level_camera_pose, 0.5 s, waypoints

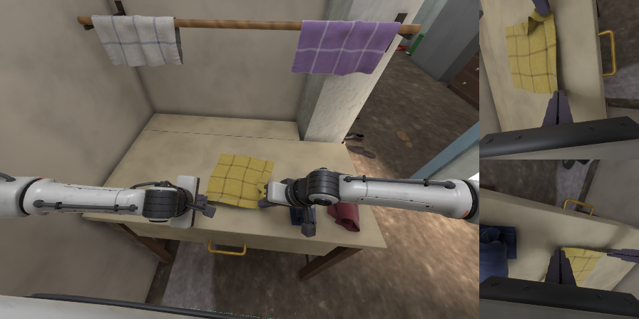R 79 548 285, -37 88 31, -92 -39 -2, 2. L -124 550 302, 13 86 50, -9 51 -85, 2. Base. Head 6 49. Camera 1358, 0 75 66, 100 0 0
R520637321463588531408461498002 L469638325513586550491551415002 B500500500 E500500

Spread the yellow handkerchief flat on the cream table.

R519638317463588531408461498005 L468639321513586550491551415000
